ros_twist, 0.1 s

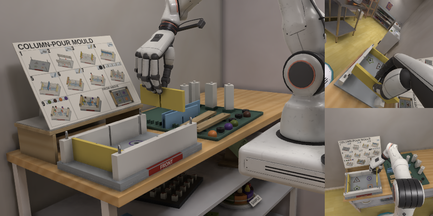R 536 47 205, 1 -2 -100, 2 100 -2, 6, tips 22 53 176, 29 82 178, 5 79 178, -17 76 172, -39 78 155. Base. Camera -218 1007 426, 60 -77 -23, -79 -61 -4

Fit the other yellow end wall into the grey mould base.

twist: {linear: {x: -0.017, y: 0.029, z: -0.068}, angular: {x: 0.01, y: 0.02, z: 0.13}}
gripper: {position: 0.000}
thumb: {thumb_x: -0.010, thumb_y: -0.009, thumb_z: -0.001}
index: {index_x: 0.000, index_y: 0.000, index_z: 0.000}
middle: {middle_x: 0.000, middle_y: 0.000, middle_z: 0.000}
ring: {ring_x: 0.000, ring_y: 0.000, ring_z: 0.000}
little: {little_x: 0.000, little_y: 0.000, little_z: 0.000}
cmd_vel: {linear: {x: 0.000, y: 0.000}, angular: {z: 0.00}}
